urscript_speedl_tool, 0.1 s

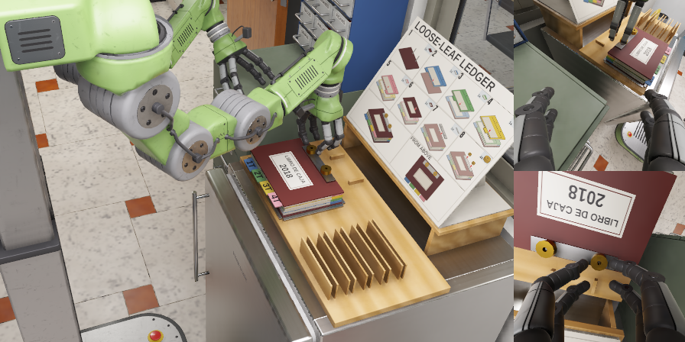R 196 928 1200, -1 100 0, -61 0 79, 30, tips 19 -23 147, 18 23 146, -18 22 147, -18 -23 147. L 30 895 1387, 56 69 -46, -54 -12 -83, 126, tips 18 74 147, 18 -74 147, -18 -74 147, -18 74 147. Base. Camera 1015, 3 65 76, 100 -5 0

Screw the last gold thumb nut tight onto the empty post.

speedl(in_tool([0.004, 0.038, -0.001, 0.01, 0.03, -2.10]), a=5) # right
rq_move(194) # right
set_thumb([0.000, 0.000, 0.000]) # right
set_index([0.000, 0.000, 0.000]) # right
set_middle([0.000, 0.000, 0.000]) # right
set_ring([0.000, 0.000, 0.000]) # right
speedl(in_tool([0.000, 0.000, 0.000, 0.00, 0.00, 0.00]), a=5) # left
rq_move(0) # left
set_thumb([0.000, 0.000, 0.000]) # left
set_index([0.000, 0.000, 0.000]) # left
set_middle([0.000, 0.000, 0.000]) # left
set_ring([0.000, 0.000, 0.000]) # left
set_base([0.000, 0.000, 0.00])
